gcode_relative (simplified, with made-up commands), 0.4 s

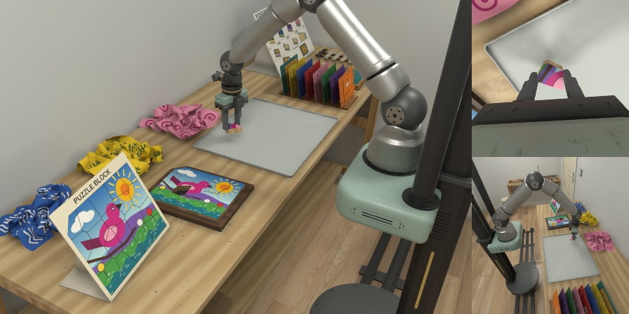R 593 -53 869, 0 -1 -100, -30 -95 1, 44. Base. Camera -132 1209 1651, 41 -74 -53, -87 -49 1

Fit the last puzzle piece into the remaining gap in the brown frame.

G91 G1 X-11.3 Y111.1 Z-0.2 A0.4 B0.0 C16.1 S41.0
